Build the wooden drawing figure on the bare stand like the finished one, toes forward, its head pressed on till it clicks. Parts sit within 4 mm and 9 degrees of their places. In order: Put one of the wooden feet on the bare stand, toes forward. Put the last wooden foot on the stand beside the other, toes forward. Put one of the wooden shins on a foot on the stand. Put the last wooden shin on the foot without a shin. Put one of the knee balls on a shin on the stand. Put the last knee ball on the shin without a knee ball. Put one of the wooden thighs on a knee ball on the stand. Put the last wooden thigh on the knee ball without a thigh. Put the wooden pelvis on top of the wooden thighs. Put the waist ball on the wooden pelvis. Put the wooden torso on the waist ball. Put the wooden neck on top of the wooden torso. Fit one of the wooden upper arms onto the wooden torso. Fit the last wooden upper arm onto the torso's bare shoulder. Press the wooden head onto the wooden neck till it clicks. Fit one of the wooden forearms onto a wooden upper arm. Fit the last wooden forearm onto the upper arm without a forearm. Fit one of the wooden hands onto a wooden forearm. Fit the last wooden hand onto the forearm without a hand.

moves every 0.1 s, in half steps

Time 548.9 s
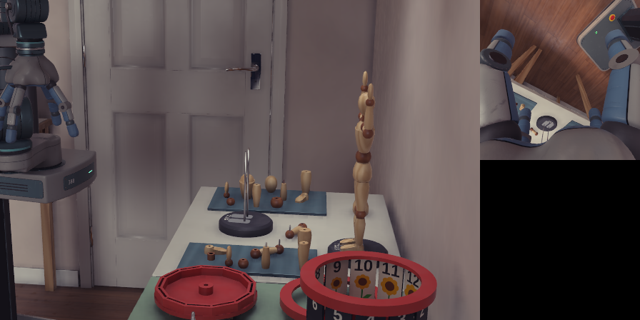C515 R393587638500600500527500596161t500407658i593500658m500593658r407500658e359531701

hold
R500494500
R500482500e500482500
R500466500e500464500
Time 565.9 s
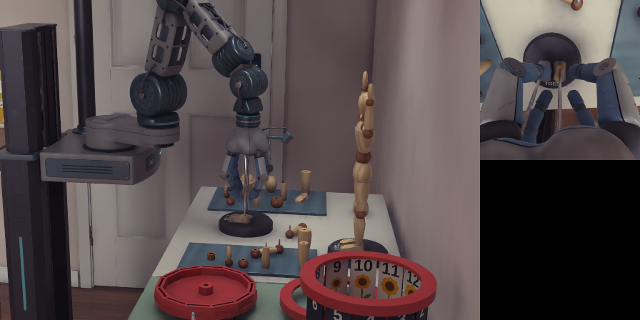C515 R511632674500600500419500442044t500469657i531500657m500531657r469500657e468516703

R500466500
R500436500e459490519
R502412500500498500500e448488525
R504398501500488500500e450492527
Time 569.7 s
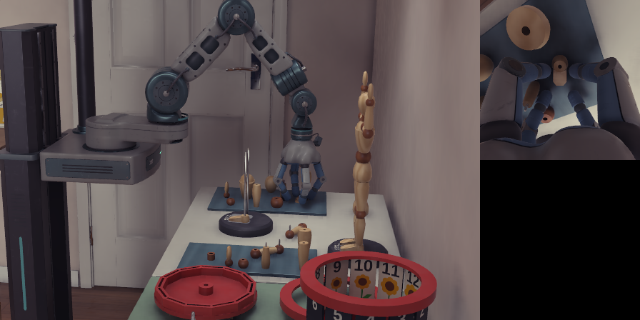C515 R547652728500600500519500402046t500468657i532500657m500532657r468500657e502531726

R500506500
hold
hold
Rt500505500i494500500m500494500r506500500
Rt500502500i498500500m500498500r502500500
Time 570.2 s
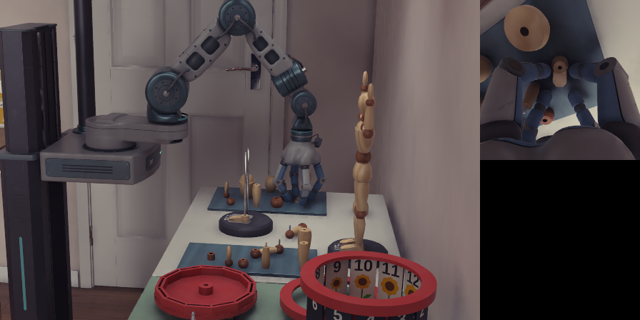C515 R547653728500600500519500402044t500468657i532500657m500532657r469500657e502531726

Rt500504499i494500498m500493498r507500498
Rt500504500i495500500m500495500r505500500
Ri496500500
Rt500503501m500497501r503500501
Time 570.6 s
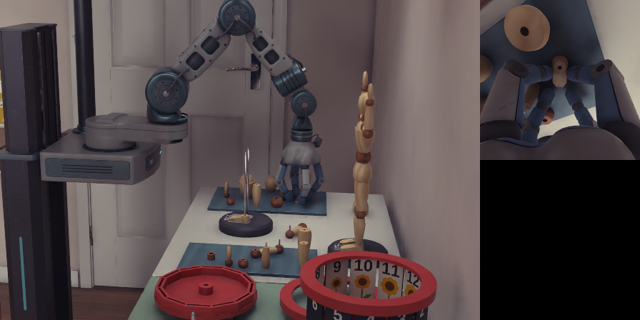C515 R547653728500600500519500402033t500473657i526500657m500525657r475500657e502531726

Rt500504500i496500500m500496500r504500500
Rt500502499i497500499m500497499r503500499
Rt500504498i492500497m500493497r507500497
Rt500506497i489500495m500490495r510500495
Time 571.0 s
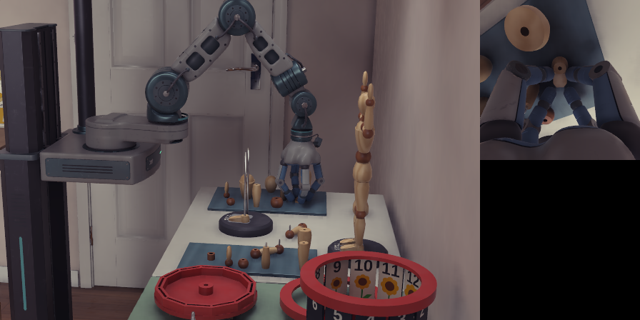C515 R547653728500600500519500402028t500475657i524500657m500521657r479500657e502531726

Rt500506497
Rt500507497i489500496m500493497r507500497
Rm500497499r503500499
hold
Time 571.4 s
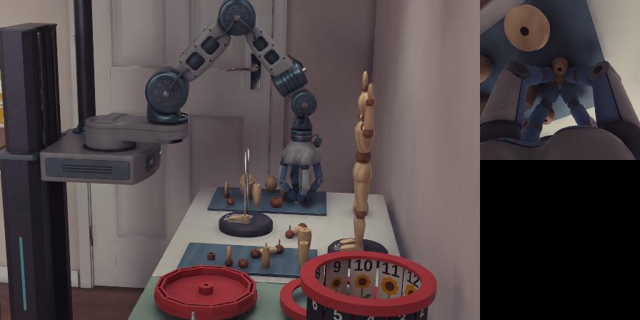C515 R547653728500600500519500402018t500476656i523500657m500513652r487500653e502531726

Rr501500500
R500498498
R499486496500506500500
R500472490500512500500
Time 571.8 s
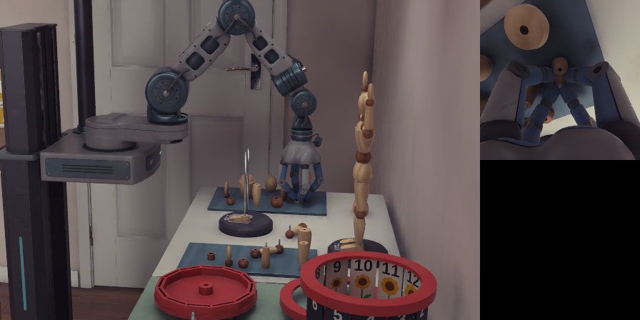C515 R547652728500600500518500402018t500476656i523500657m500513653r487500653e502531726

R499458472500522500500
R500454453500532500500
R497462438500538500500
R496474430500538500500
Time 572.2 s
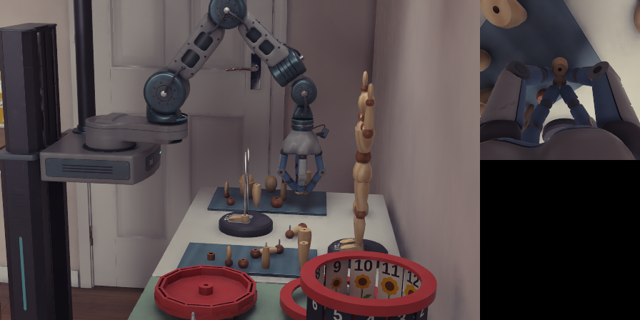C515 R547643719500600500497500400018t500476656i523500657m500513653r487500653e496526722

R492490428500536502500
R489502427500536500500
R485514427500536500500
R484524430500536500500
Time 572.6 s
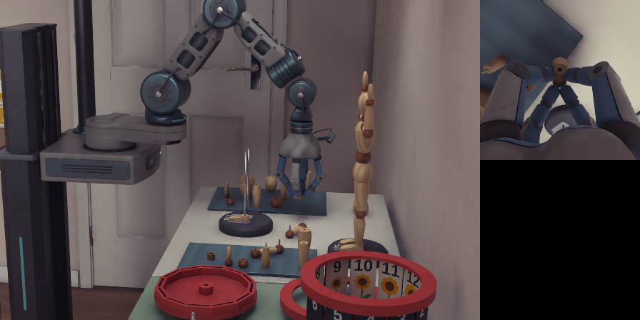C515 R545643703500600500470500405018t500476656i523500657m500513653r487500653e495526713

R485534436500536500500
R484538442500536500500
R486536456498528500500
R491530473498520500500
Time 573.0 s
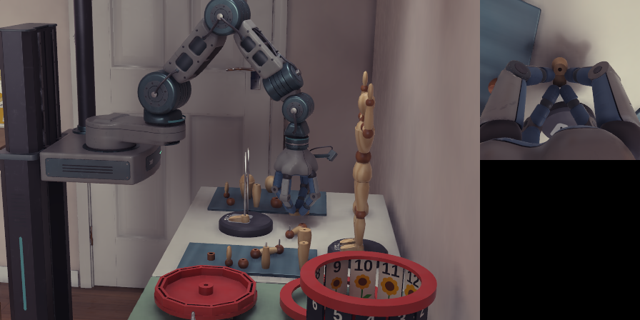C515 R541650691500600500447500415018t500476656i523500657m500513653r487500653e497530706

R496524489500510500500
R499518496
R500510500
hold
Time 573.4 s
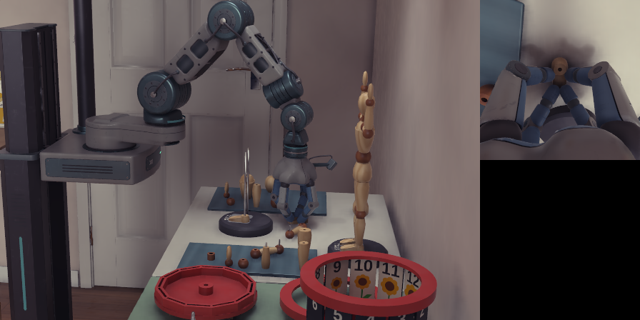C515 R541654689500600501443500418018t500476656i523500657m500513653r487500653e499532704

hold
R500500500
Rt500504499i492500496
Rt500501500i497500499
Rt500499500i501500500m500501500r499500500
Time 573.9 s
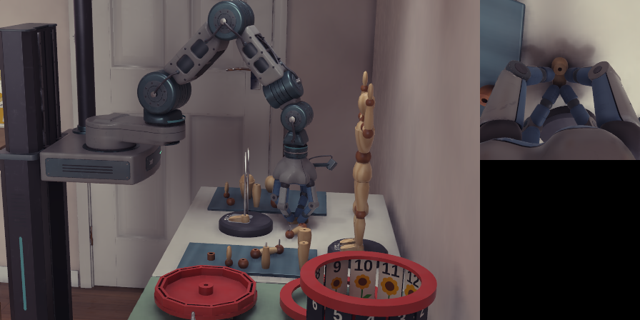C515 R541654690500600500444500417018t500475657i523500657m500513653r487500653e499532704

Rt500497499i503500500m500504500r496500500
Rt500495500i505500500m500506501r494500501
Rt500493500i507500500m500512503r488500503
Rt500494501m500513504r487500503
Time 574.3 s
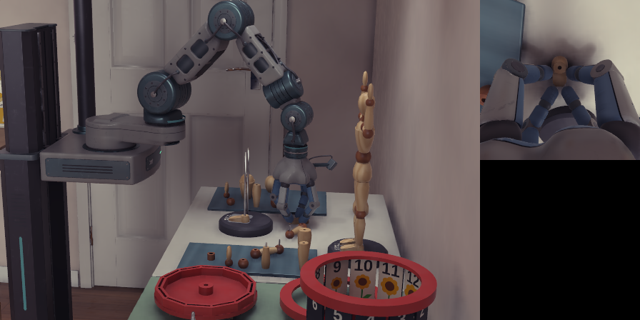C515 R541654690500600500444500417029t500470657i528500657m500518654r481500654e499532704

Rt500499500m500512503r489500503
Rt500501500i501500500m500508502r492500502
hold
hold
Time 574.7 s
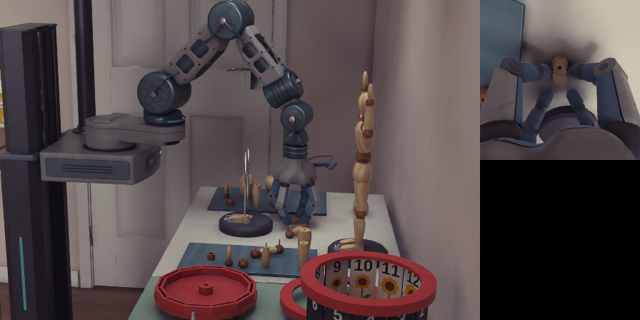C515 R541654690500600500444500417042t500469657i531500657m500529657r470500657e499532704

R502488500m500502501
R511476502
R529472505e497498505
R546478508t500499500i501500500m500501500r498500500e509508505
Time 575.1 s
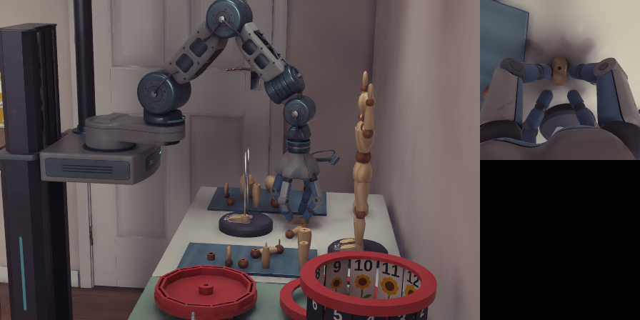C515 R544650690500600500444500417043t500469657i531500657m500531657r469500657e498531705

R542492509m500501500
R530502507
R513506504
hold
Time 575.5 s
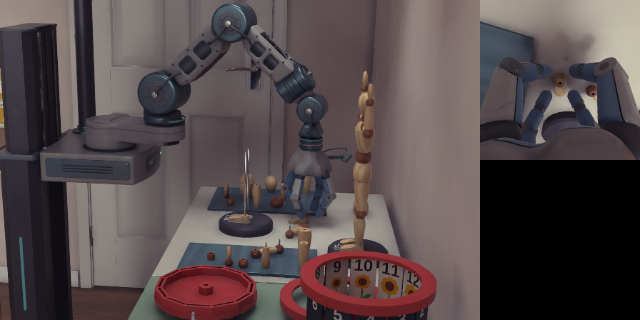C515 R550650692499600500444500417045t500468657i532500657m500532657r468500657e502534706

hold
hold
R500508500500502500500
R500518500500504500500
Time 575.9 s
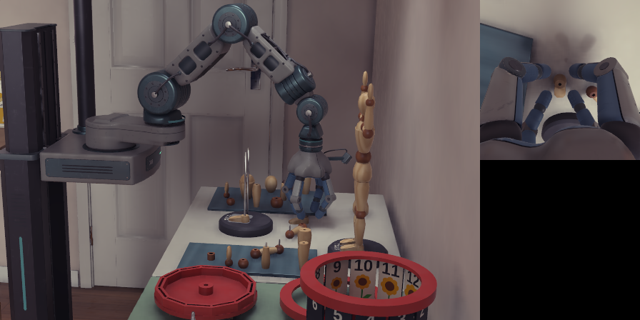C515 R550651691500600500443500418045t500468657i532500657m500532657r468500657e502534706

R500522500
R500520500
R500512500
R500506500
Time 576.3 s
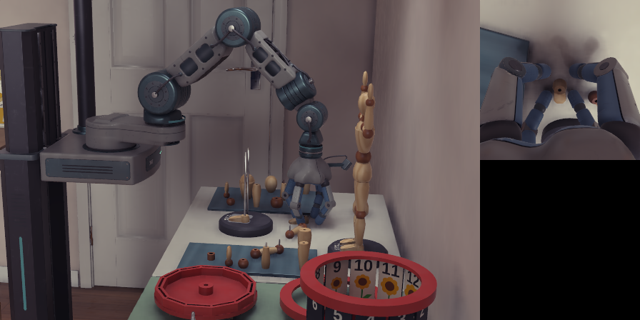C515 R550655691500600500442500418045t500468657i532500657m500532657r468500657e504536705

hold
hold
Rt500505500i494500500m500494500r505500500
Rt500504501i497500500m500497500r503500500
Rt500503499i494500498m500494498r506500498
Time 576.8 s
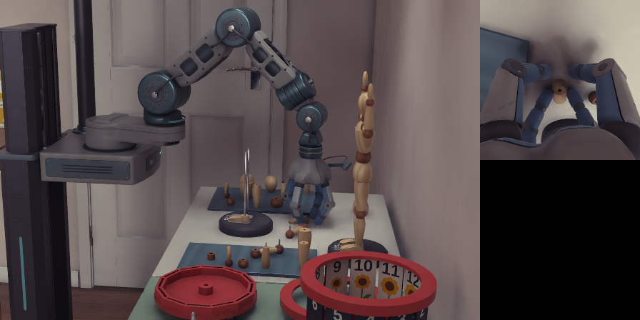C515 R550655691500600500442500418039t500471657i529500657m500529657r470500657e504537705

Rt500503500i496500500m500496500r504500500
Rt500505500i496500500m500496500
Rt500503501m500497501r502500501
Rt500504501i496500501m500496501r503500501
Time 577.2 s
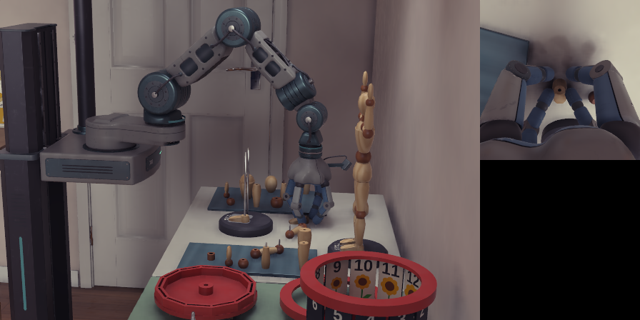C515 R550655691500600500442500418031t500476657i525500657m500525657r474500657e504537705

Rt500501500i499500500m500499500r501500500
Rt500503498i495500498m500494497r506500498
R500500500t500505496i491500495m500490494r510500495
Rt500506497i490500495m500488494r511500495
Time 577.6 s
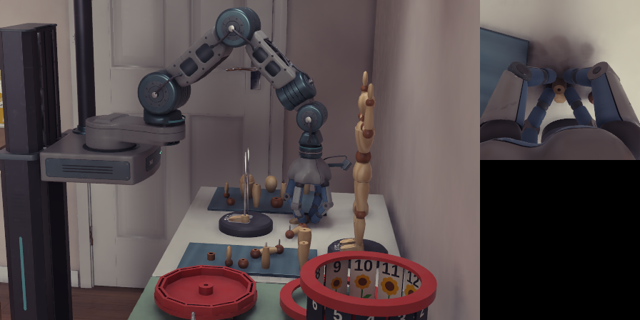C515 R550655691500600500442500418024t500480655i519500655m500522656r475500657e504537705

Rm500490495
Ri497500499
hold
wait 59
R500498500
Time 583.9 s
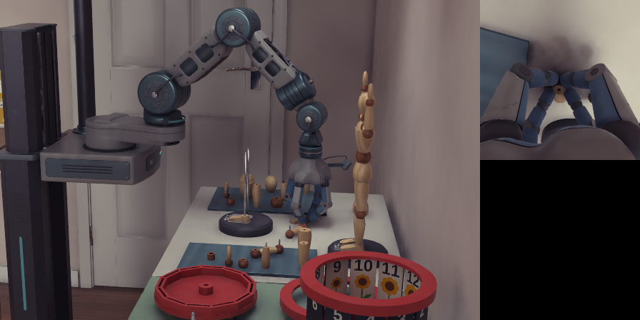C515 R550655691500600500442500418020t500483654i514500653m500522656r476500657e504536705

R500482500
R500462500
R498430500
R496406501
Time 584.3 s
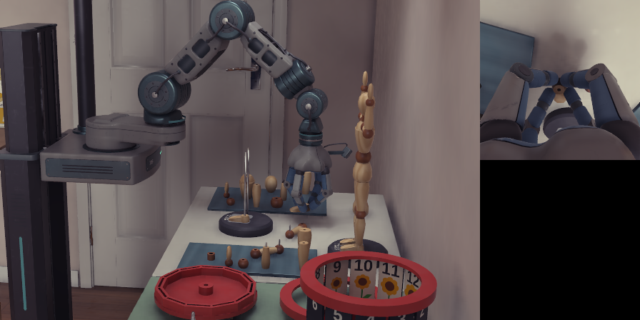C515 R550644691500600500442500418020t500483654i514500653m500522656r476500657e500532706

R490392504
R481388505500502500500
R468390506500512500500
R458394503500522502500
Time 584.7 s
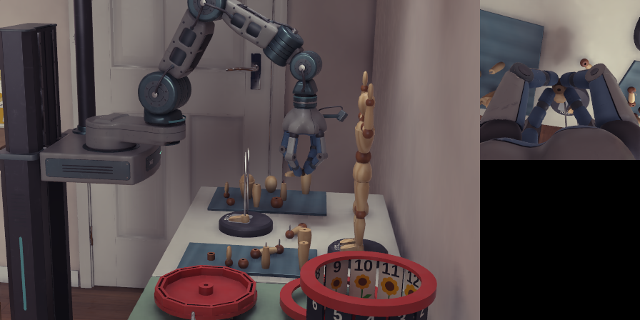C515 R545621692501600500438501422020t500483654i514500653m500522656r476500657e486522711

R447400499500528502500
R436408495500530502500e417470513
R420422486500532502500
R410440473500530502500
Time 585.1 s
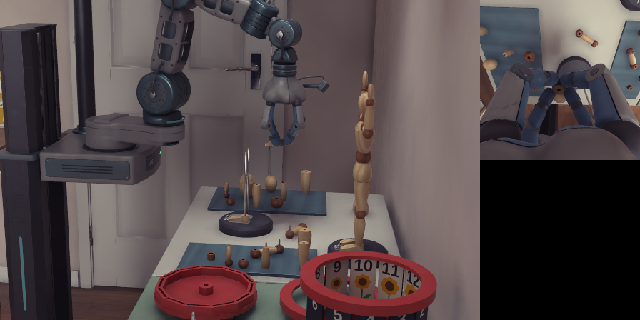C515 R531602690501600500422501437020t500483654i514500653m500522656r476500657e468515714

R406466464500524502500
R410490461500518502500
R433510467
R462518478500504502500
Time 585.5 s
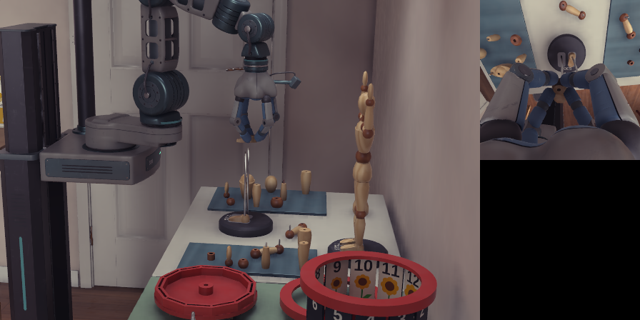C515 R515601683501600500416501446020t500483654i514500653m500522656r476500657e454514716

R484514491
R495506497
R500500500500500502500m500491496
hold
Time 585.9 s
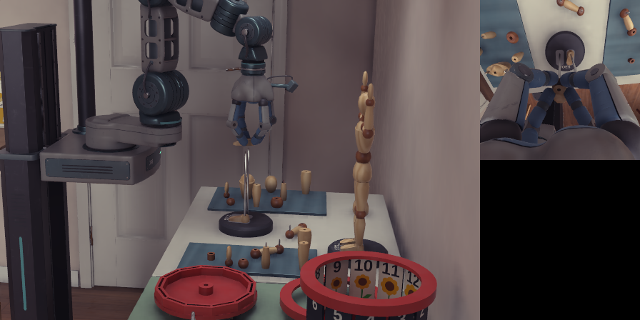C515 R513602683500600500416500446020t500483654i514500653m500522656r476500657e454514716

hold
hold
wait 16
R498504500500504500500
R496506501500508500500
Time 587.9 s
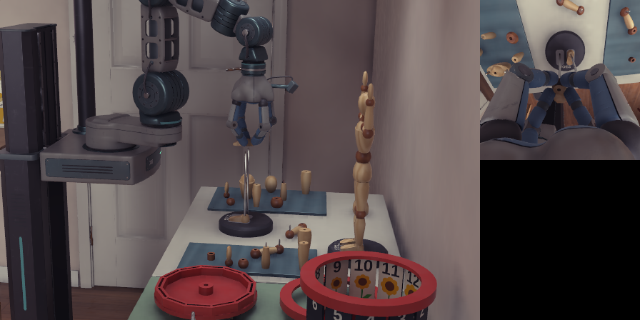C515 R513603683500600500415500448020t500483654i514500653m500522656r476500657e454514716

R496506499500510500500
R498506498500510500500
R498510500
R500516500500502500500
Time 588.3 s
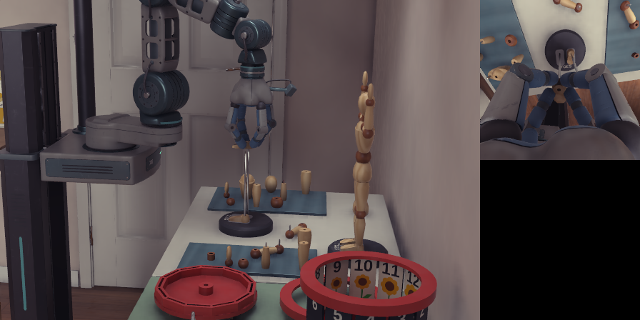C515 R513604683500600500412500452020t500483654i514500653m500522656r476500657e454514716

R500528500
R500544500
R500566500
R500582500
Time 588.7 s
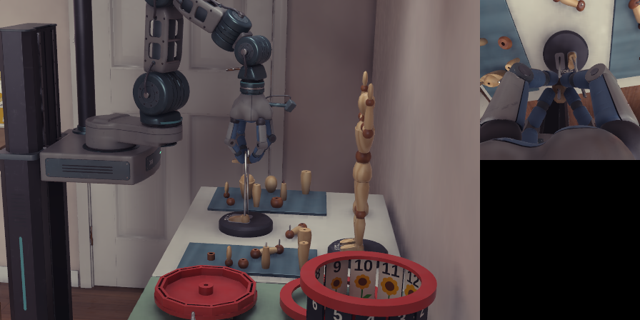C515 R513616683500600500412500452020t500483654i514500653m500522656r476500657e458514714

R500586500
R500578500
R500558500
R498536500
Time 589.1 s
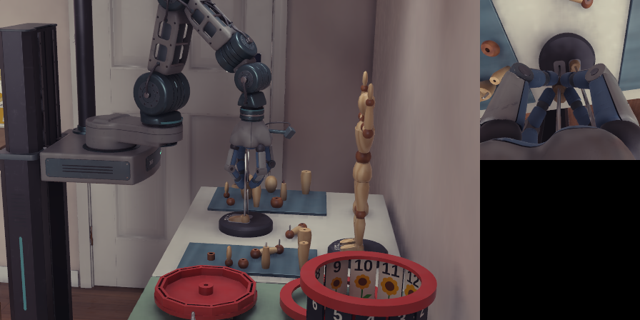C515 R513630683499600500412500452020t500483654i514500653m500522656r476500657e468515709

R498516500
hold
R500500500
hold
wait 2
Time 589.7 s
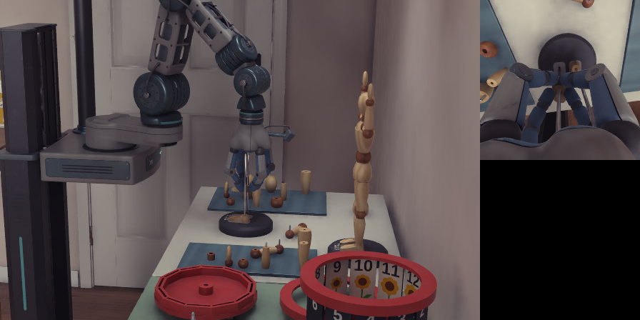C515 R513632683500600500412500452020t500483654i514500653m500522656r476500657e469516708

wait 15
Rt500499500i501500500m500492496r509500496
Rt500494502i507500502m500498499r503500498
Rt500488503i514500504m500506501r496500500
Rt500487503i516500504m500509501r494500501
Rm500509501r493500501
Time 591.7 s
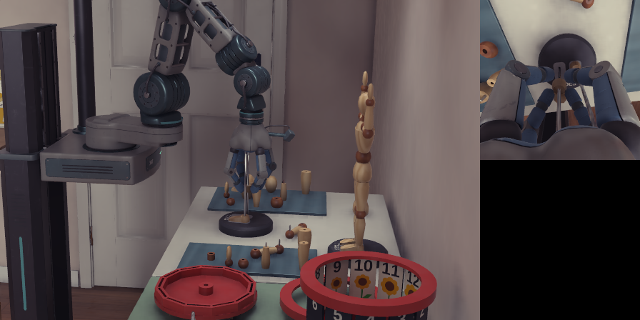C515 R513632683500600500412500452034t500473657i525500656m500526657r473500657e469516708

hold
Rm500502500r498500500
hold
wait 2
R500484500
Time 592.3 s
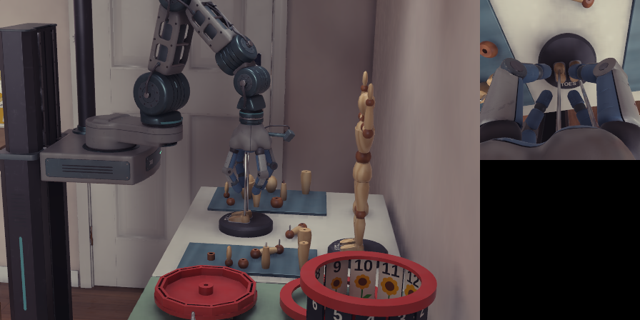C515 R513632683500600500412500452044t500469657i531500657m500532657r469500657e469516708

R500464500
R500434500
R500410502e445490524
R500398510500492500500
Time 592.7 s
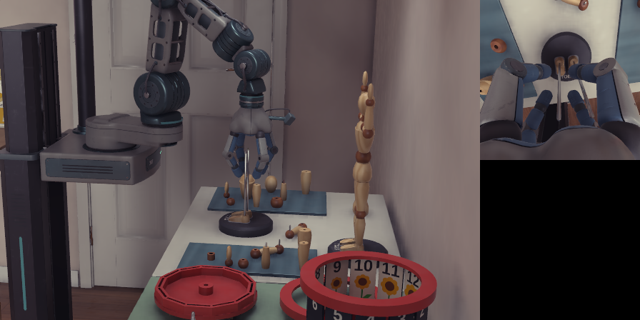C515 R513619683500600500412500452044t500469657i531500657m500532657r469500657e460514713

R499402518500482500500
R500422536500478502500
R503448550500476502500t500504500i496500500m500496500r504500500
R505480564500474502500t500508497i489500496m500489496r512500496
